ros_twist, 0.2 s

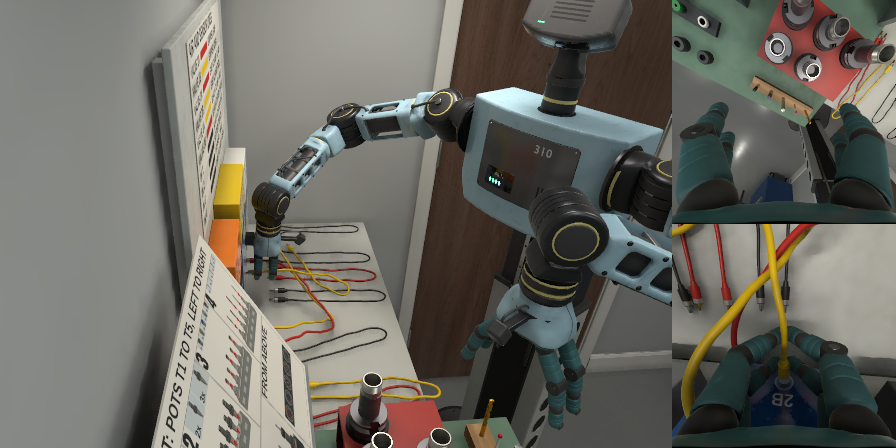R 443 -436 901, 2 -13 -99, 48 87 -10, 0, tips 19 -2 132, 19 7 133, -19 10 130, -19 -10 130. L 471 270 1175, 0 0 -100, 0 -100 0, 112, tips 19 66 131, 19 -66 131, -19 -66 131, -19 66 131. Base. Camera 952 484 1646, -54 -68 -49, -80 60 5

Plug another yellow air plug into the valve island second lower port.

right_twist: {linear: {x: 0.002, y: 0.005, z: 0.013}, angular: {x: 0.12, y: 0.21, z: -0.06}}
right_gripper: {position: 0.000}
right_thumb: {thumb_x: 0.000, thumb_y: 0.000, thumb_z: 0.000}
right_index: {index_x: 0.000, index_y: 0.000, index_z: 0.000}
right_middle: {middle_x: 0.000, middle_y: 0.000, middle_z: 0.000}
right_ring: {ring_x: 0.000, ring_y: 0.000, ring_z: 0.000}
left_twist: {linear: {x: 0.000, y: 0.000, z: 0.000}, angular: {x: 0.00, y: 0.00, z: 0.00}}
left_gripper: {position: 0.112}
left_thumb: {thumb_x: 0.000, thumb_y: 0.000, thumb_z: 0.000}
left_index: {index_x: 0.000, index_y: 0.000, index_z: 0.000}
left_middle: {middle_x: 0.000, middle_y: 0.000, middle_z: 0.000}
left_ring: {ring_x: 0.000, ring_y: 0.000, ring_z: 0.000}
cmd_vel: {linear: {x: 0.000, y: 0.000}, angular: {z: 0.00}}
